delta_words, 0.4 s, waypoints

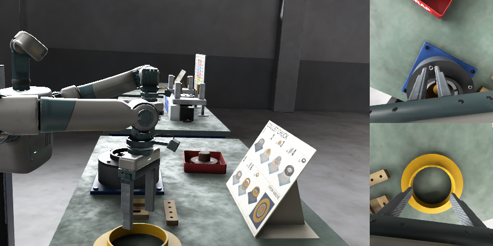R -95 421 886, 0 100 0, -38 1 -92, 102. L -129 376 1453, 0 100 1, 67 0 -74, 20. Base. Camera 520, 1 20 98, 100 -5 0

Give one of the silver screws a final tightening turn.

R down 54 near 1 ccw 1 L down 25 away 1 tipaway 0 B500500500
